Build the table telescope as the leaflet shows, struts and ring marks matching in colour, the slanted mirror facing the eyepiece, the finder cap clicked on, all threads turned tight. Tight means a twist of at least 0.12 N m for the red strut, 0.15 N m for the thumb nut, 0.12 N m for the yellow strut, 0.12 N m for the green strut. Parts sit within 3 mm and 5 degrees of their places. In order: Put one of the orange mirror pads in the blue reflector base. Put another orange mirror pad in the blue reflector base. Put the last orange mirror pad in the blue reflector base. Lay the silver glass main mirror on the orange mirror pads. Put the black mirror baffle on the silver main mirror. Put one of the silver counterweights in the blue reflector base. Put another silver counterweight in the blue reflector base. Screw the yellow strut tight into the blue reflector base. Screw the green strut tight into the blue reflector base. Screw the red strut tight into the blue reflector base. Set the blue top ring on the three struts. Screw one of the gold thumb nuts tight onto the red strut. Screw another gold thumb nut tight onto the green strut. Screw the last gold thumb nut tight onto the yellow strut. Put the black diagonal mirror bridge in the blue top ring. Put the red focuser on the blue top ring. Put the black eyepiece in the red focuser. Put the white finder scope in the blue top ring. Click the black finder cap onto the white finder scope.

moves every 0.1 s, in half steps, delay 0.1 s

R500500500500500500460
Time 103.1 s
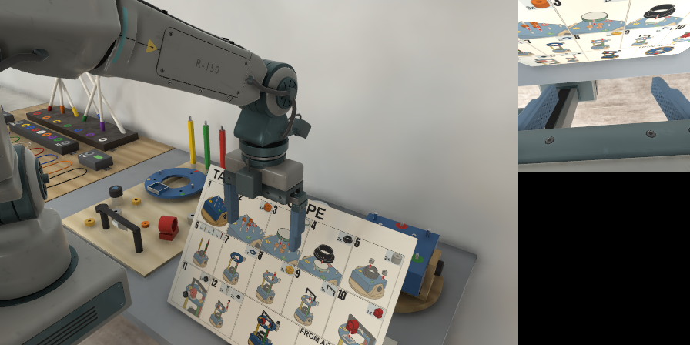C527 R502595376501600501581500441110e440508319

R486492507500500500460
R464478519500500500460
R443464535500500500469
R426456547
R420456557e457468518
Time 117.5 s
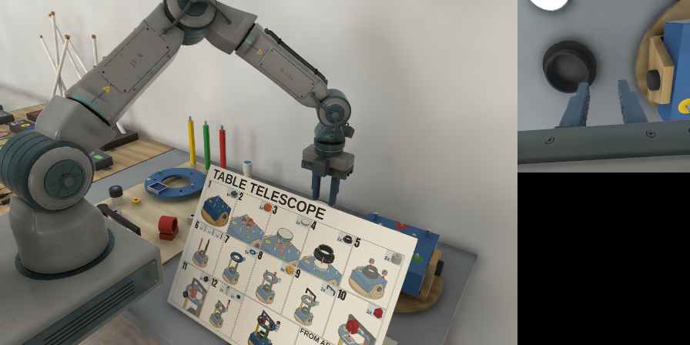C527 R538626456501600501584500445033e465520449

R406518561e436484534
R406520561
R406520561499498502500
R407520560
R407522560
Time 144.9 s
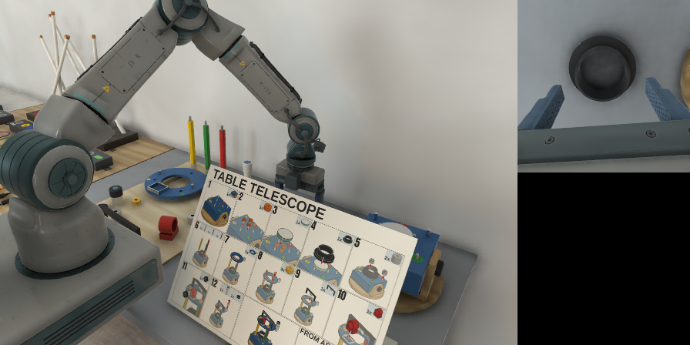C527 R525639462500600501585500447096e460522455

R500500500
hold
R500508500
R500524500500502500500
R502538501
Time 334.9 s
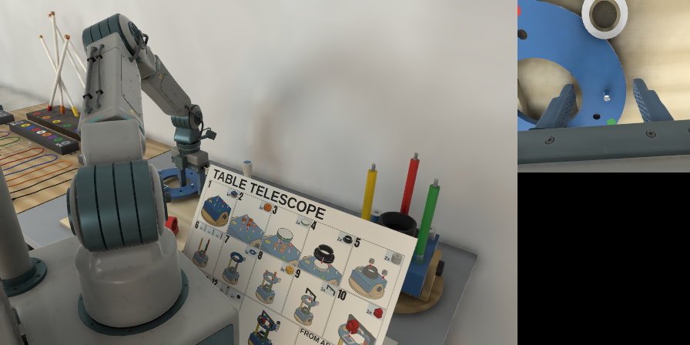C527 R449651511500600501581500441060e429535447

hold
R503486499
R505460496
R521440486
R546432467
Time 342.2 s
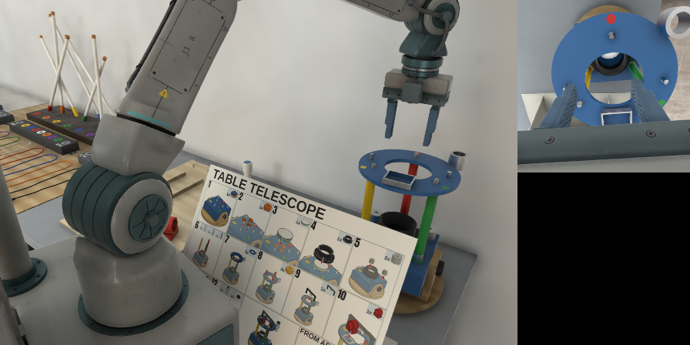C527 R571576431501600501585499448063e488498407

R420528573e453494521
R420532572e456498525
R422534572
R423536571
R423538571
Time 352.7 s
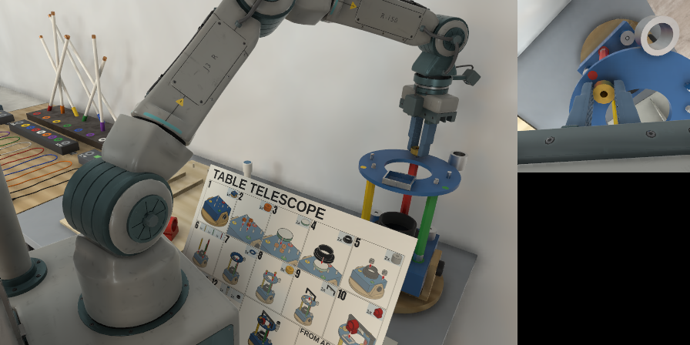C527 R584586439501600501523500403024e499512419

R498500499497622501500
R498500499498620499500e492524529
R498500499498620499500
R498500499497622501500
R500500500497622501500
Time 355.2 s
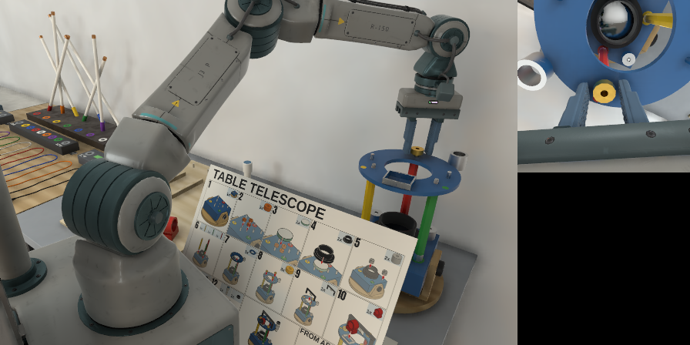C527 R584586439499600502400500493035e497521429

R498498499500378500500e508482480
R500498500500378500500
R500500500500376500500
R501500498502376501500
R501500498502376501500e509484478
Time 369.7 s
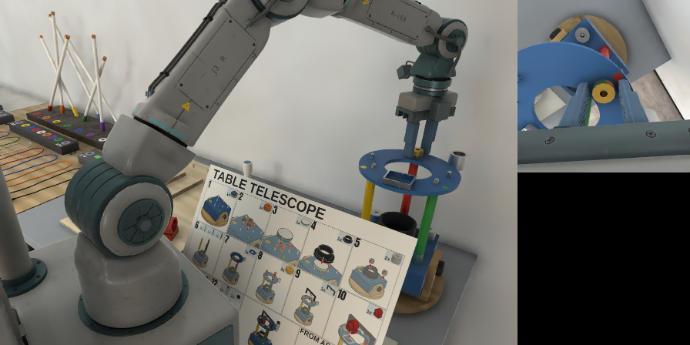C527 R584587439500600499587500549034e504508408

R500500500502378501500
R500500500502376501500
R501500498500384500500
R498500499500426500500
R499500502
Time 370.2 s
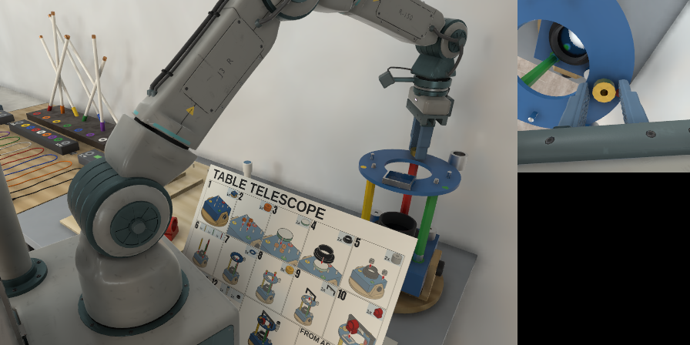C527 R584586438501600500495500600034e507506401

hold
R500500500500500500500
hold
R500500500500508500481
R500500500500550500500
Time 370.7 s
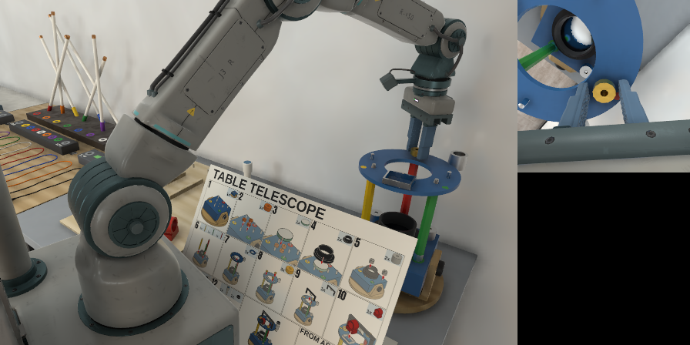C527 R584587439501600500483500599034e507506400

R500500500501596498500e487502525
R501500498499620497500
R500500500498624499500
R501500498500624500500
R500500500498622499500e485508528
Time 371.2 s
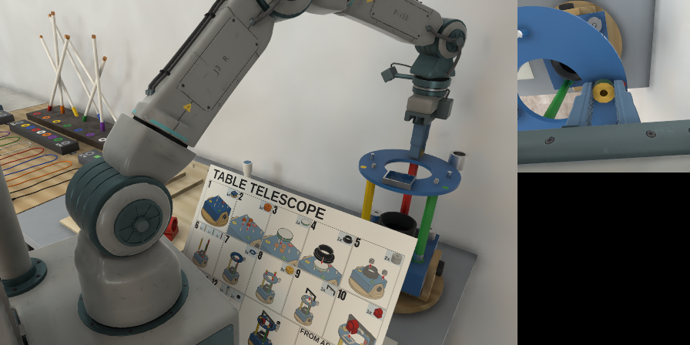C527 R584587439501600500567500574024e505506405

R500500500498622499500
R500500500498624499500
R501500498498624499500e487514529
R499500497498624499500
R498500499498624499500
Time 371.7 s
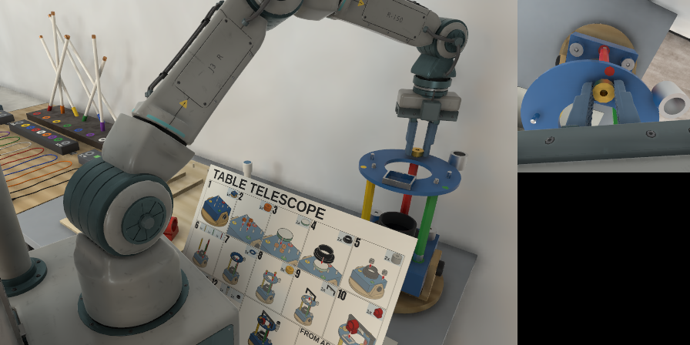C527 R583587439500600499596500472024e502509412

R500500500498624499500
R500500500498624499500e491520531
R500500500498622499500
R500500500497622501500
R501500498497624501500e493522528
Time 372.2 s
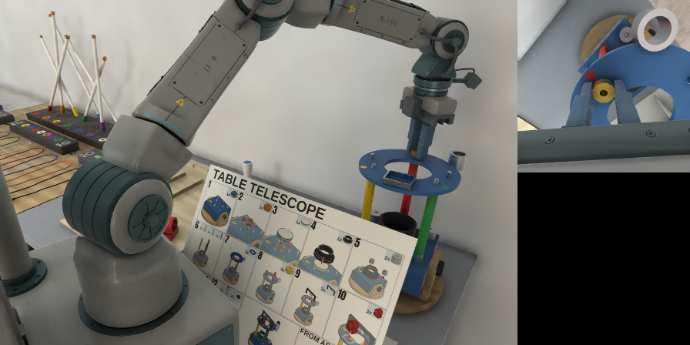C527 R583587439499600500517500401024e500513419

R501500498498624499500
R500500500496624498500
R501500498497624501500
R500500500497624501500e493526528
R498500499497624501500
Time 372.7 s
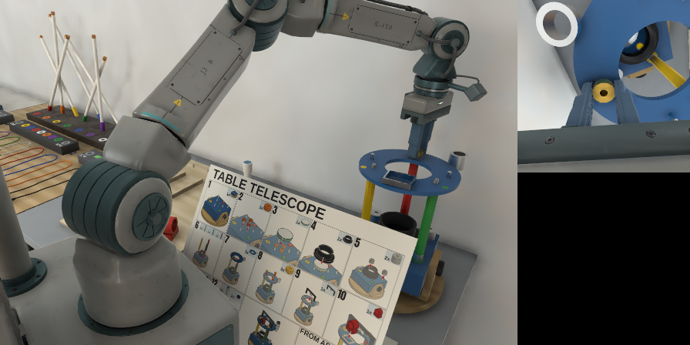C527 R583587439499600501418500443024e498518425

R500500500497622501500
R501500498498622499500e494526524
R500500500498624499500
R500500500498624499500
R501500498500624500500e496528521
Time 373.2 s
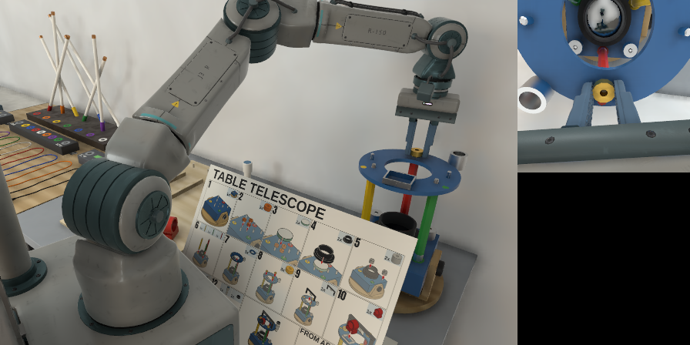C527 R583587439500600501413499549024e496524432

R501500498500624500500
R500500500498616499500
R500500500498574499500
hold
R500500500499504502500
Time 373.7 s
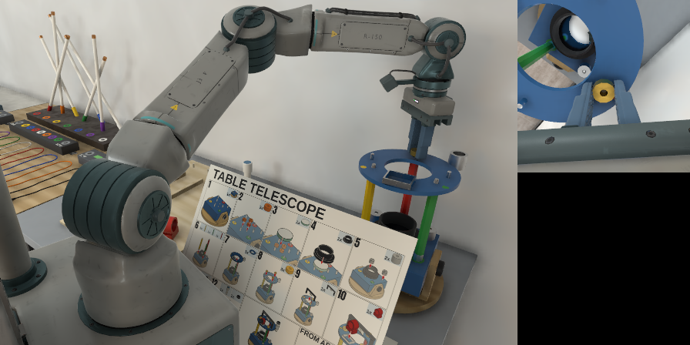C527 R583587439501600501483499598024e495530436

hold
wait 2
R500500500500500500500
R500500500500474500511
R500500500500428500500e501490494
R501498498500394500500
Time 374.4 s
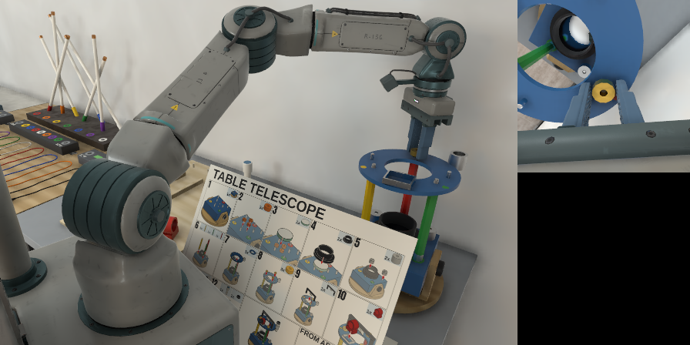C527 R583587439500600501477499597035e495530436

R499500497500382500500
R498500499500380500500e502476483
R500500500500380500500
R500500500500380500500
R500498500500380500500e504478479
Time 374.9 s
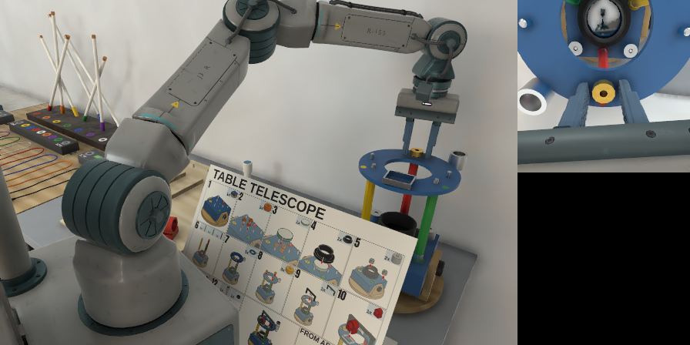C527 R583587439500600501405500530035e496524432

R499498497500380500500
R500500500500380500500
R500500500502380501500e507480479
R500498500502380501500
R500500500500380500500
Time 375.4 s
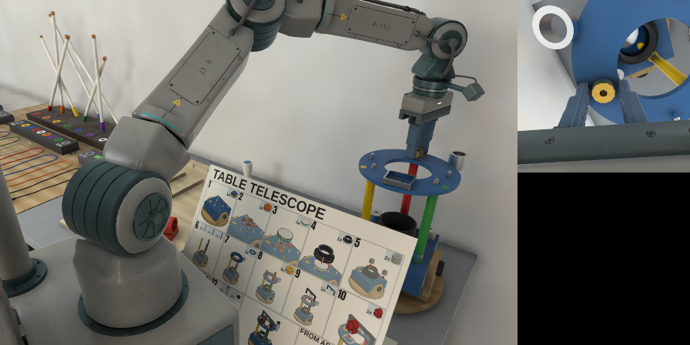C527 R583587438500600500429500429035e497518426

R500500500500380500500
R498500499499380502500
R500500500500380500500e508486480
R500500500500380500500
R500500500500380500500
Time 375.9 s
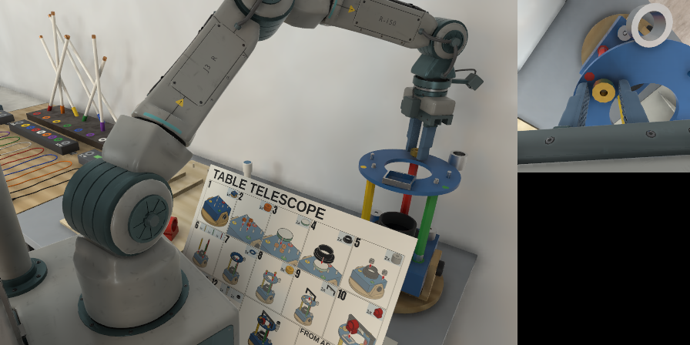C527 R583587439500600500530500405035e499513419

R501498498500406500500
R501498498502452501500
hold
hold
hold
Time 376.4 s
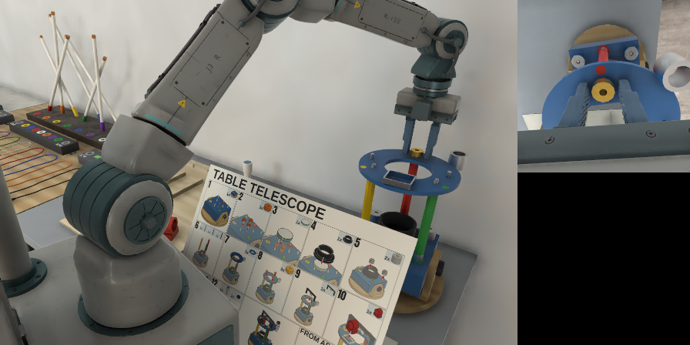C527 R583587438500600500582500443035e501510415

R500500500498500499479
hold
hold
hold
R500500500500528500500
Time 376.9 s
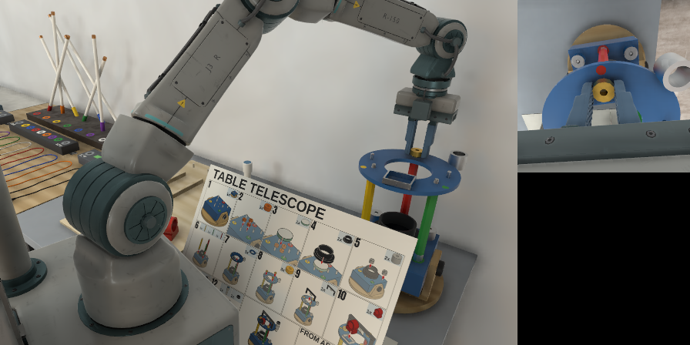C527 R583587439500600499582499443023e501510415

R500500500500574500500e493512521
R500500500498608499500
R500500500498620499500
R501500498499622497500
R501500498498622499500e491522531
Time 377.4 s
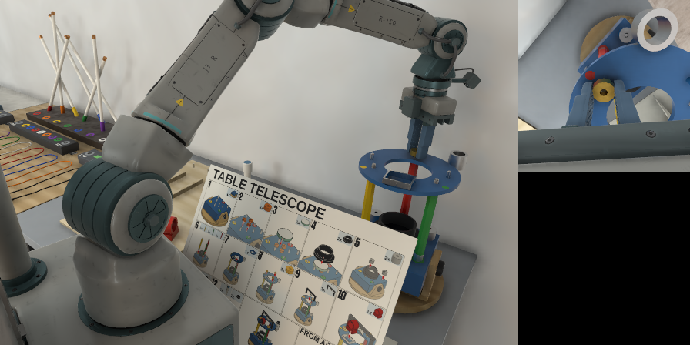C527 R583587439500600500517500402023e499513419

R501500498498622499500
R501500498496622498500
R501500498498604499500
R501500498498572499500
R501500498498548499500
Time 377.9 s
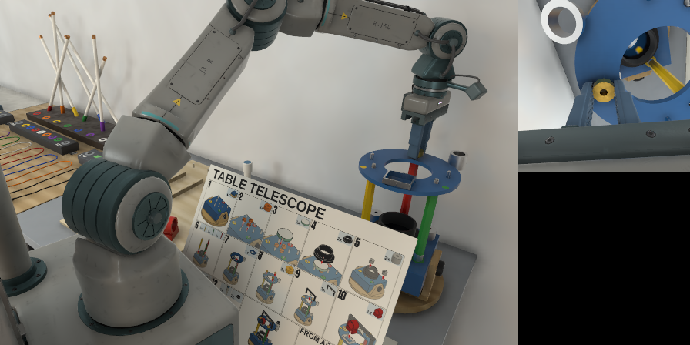C527 R583587439500600500426500433023e497518426

R501500498498538499500e498514513
R501500498498538499500
R501500498498538499500
R501500498500538500500
R501500498498536499500
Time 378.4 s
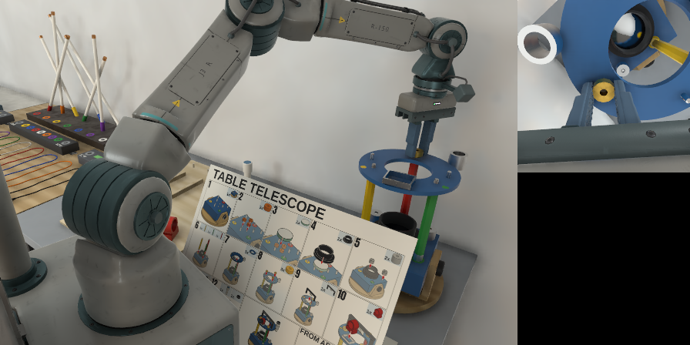C527 R583587439500600500407500464023e497520428

R501500498498536499500
R499500497500538500500
R499500497500538500500
R501500498499538502500
R501500498499538502500
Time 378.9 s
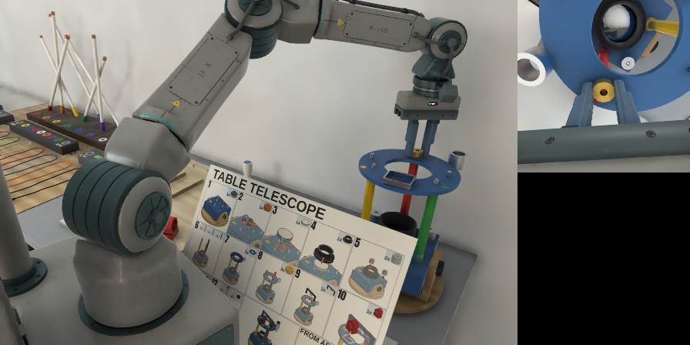C527 R583587439500600500400500498023e496522430

R499500497500538500500e498514513
R499500497500538500500
R499500497497538501500
R499500497499538502500
R499500497500538500500
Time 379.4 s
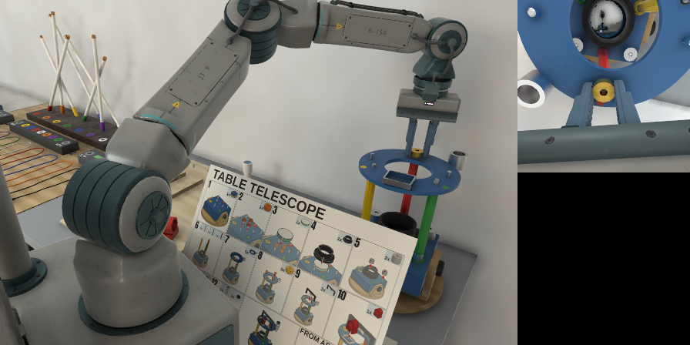C527 R583587439499600500405499532023e496525432

R498500499500538500500
R498500499500538500500
R498500499500532500500
R500500500500494500500
hold
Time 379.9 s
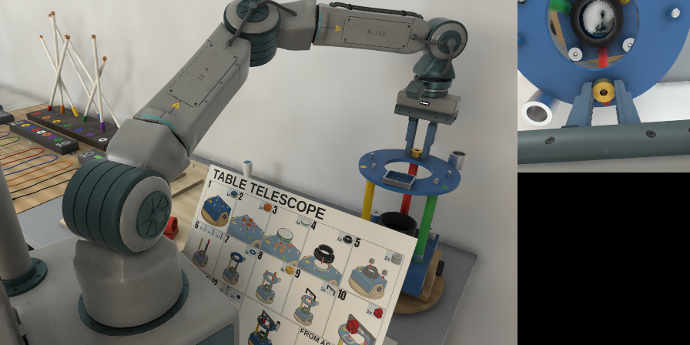C527 R583587439499600500419499558023e496526433

hold
hold
hold
R498500499500504500500
R500500500500510500500
hold
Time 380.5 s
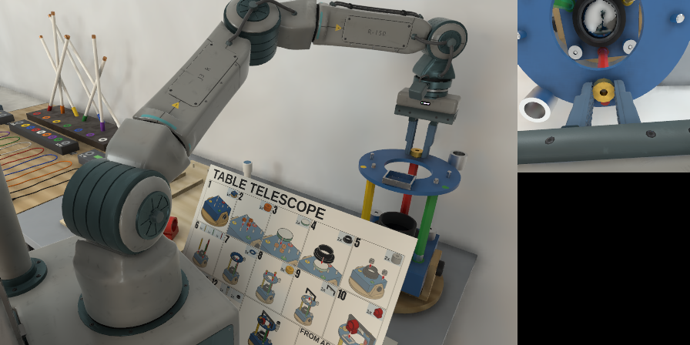C527 R583587439500600500415499553023e496526433

hold
hold
R498500499500508500500
R498500499500512500500
R500500500500510500500
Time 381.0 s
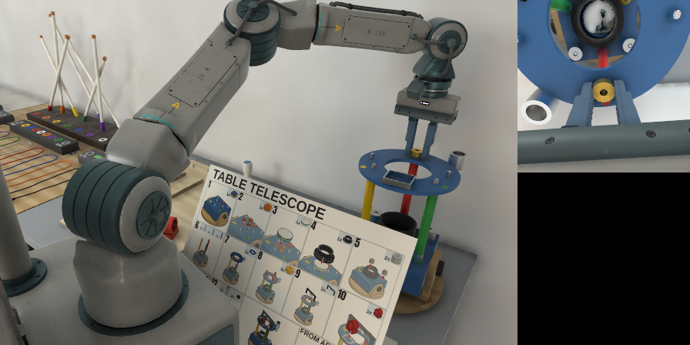C527 R583587439500600500418499558023e496526433

hold
hold
R498500499500502500520
hold
R500498500
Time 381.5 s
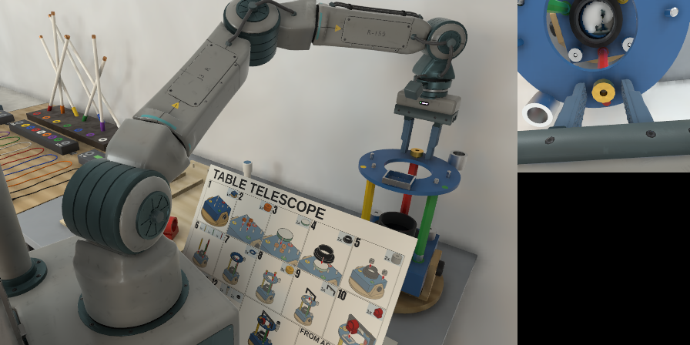C527 R583587439500600500420499560043e496526433

hold
R501496498
R500474500
R492452507500498500500
R459458522500492500500e461478507
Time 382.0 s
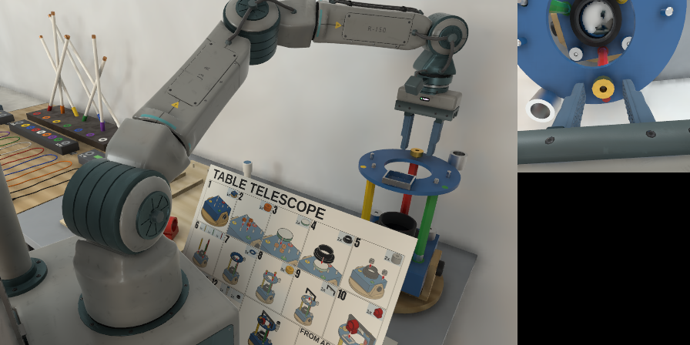C527 R583584439500600500420499560043e496525432

R424480539500482500500e426474521
R401502548500468500500e408470522
R396516545500458500500
R397524539500452500500
R398526542499452502500
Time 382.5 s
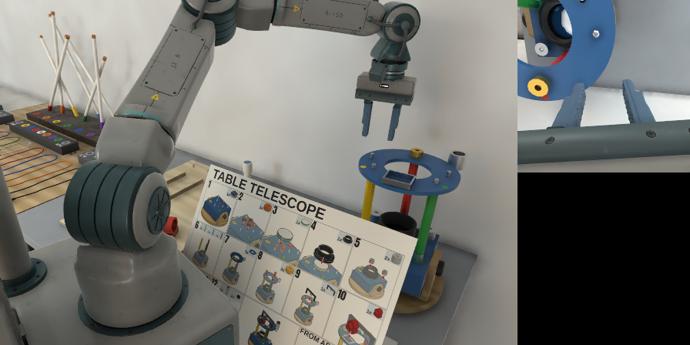C527 R562582449500600501407500538043e478518436

R396528541499452502500
R398530540500450500500e417480495
R397532539500450500500
R397532539500452500500
R398532537499452502500
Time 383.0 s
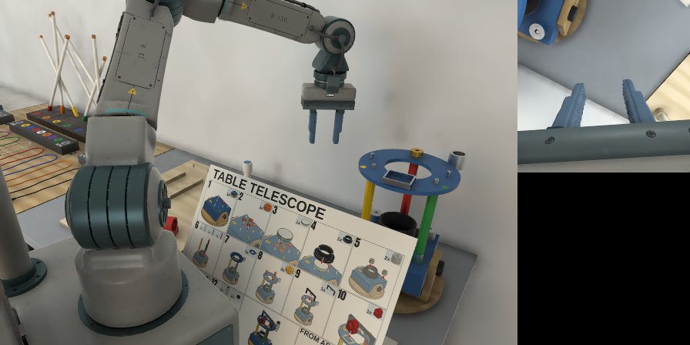C527 R534590460500600500400500494043e455511435

R399534536499452502500
R398536537502452501500e439490482
R398536537502452501500
R399536536500450500500
R399536536500452500500
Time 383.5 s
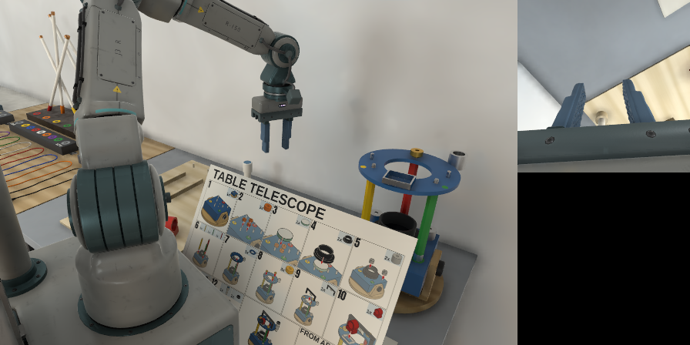C527 R507599470499600500413500451043e438508430

R399536536499452502500
R399536536499452502500
R399538534502452501500e457506491
R398540533502452501500
R398540533500450500500
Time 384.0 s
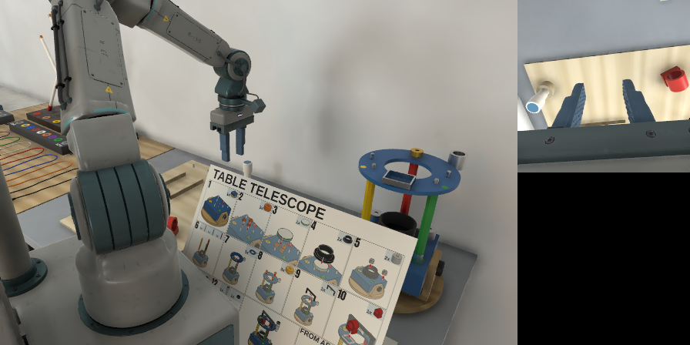C527 R481609479499600500442500418043e427507426

R399540534500450500500
R400540532502452501500
R399542531502452501500
R399544531502452501500
R399544529499452502500e465530507
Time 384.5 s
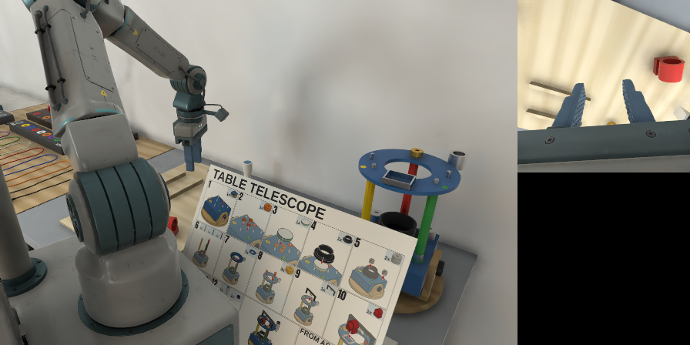C527 R453620488499600500484500401043e418511425

R400544527499452502500e462532508
R399546527502452501500
R398548524502450501500
R401550521502452501500
R407550515500458500500
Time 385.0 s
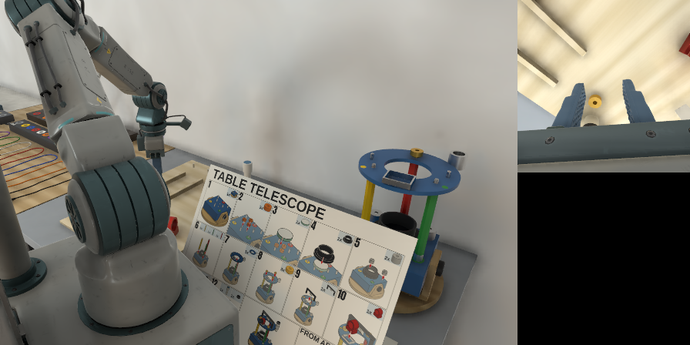C527 R427632495499600500528500404043e409519428

R417548509500466500500
R437542499
R459534492501494503500
R480520492
hold
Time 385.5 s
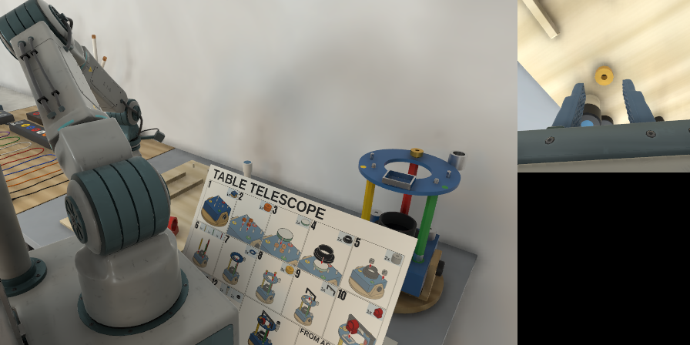C527 R409644495499600500547501412043e402528429

hold
hold
R506520501501500498500e491516504
R510540503502498496500
R506548501
R502538501
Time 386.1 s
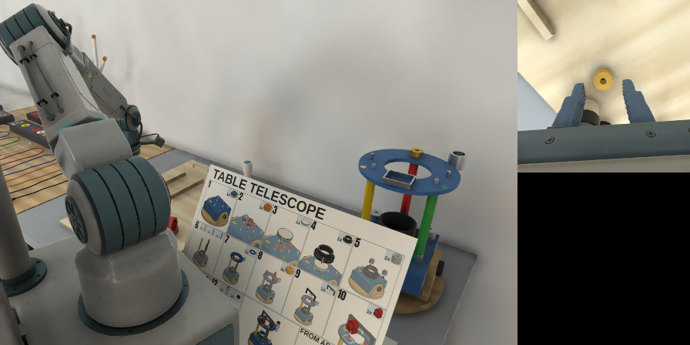C527 R410648495500600500547501412043e400531430

R501522498
hold
hold
hold
R500500500500500500472
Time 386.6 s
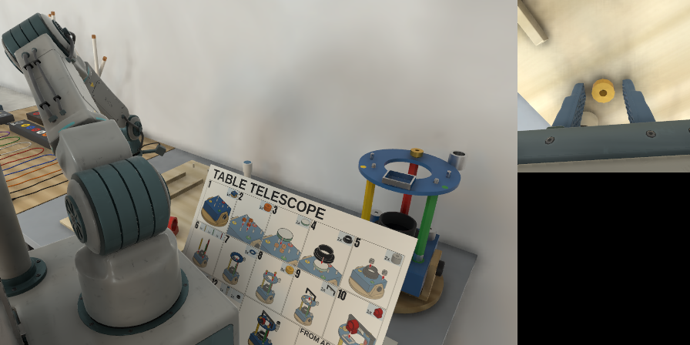C527 R410653495500600501548501412043e400534432

hold
hold
hold
R509490500
R521472499
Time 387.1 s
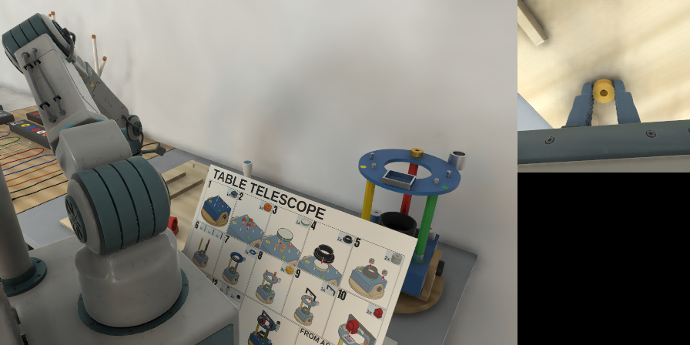C527 R410653495500600501548501412024e400534432

R543456495
R570450491500498500500
R590450483500494500500
R597448478500492500500
R595448472498492499500e547450488
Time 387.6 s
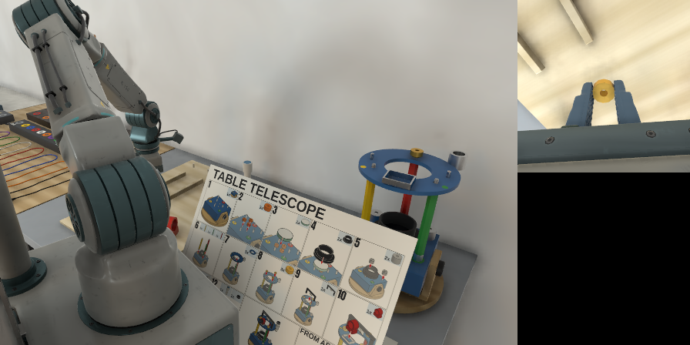C527 R426642493500600501550501414024e408524431

R593448472498492499500e546454485
R594450470500492500500e550454485
R596448471500492500500
R595450468500492500500
R593450467498492499500
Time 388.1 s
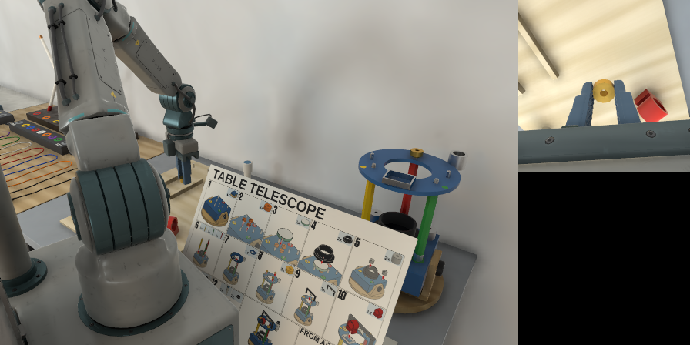C527 R452628486500600501557501418024e422511428

R593450467498492499500
R594450465500492500500
R593452464500492500500
R593452463500492500500e543472477
R593452464500492500500
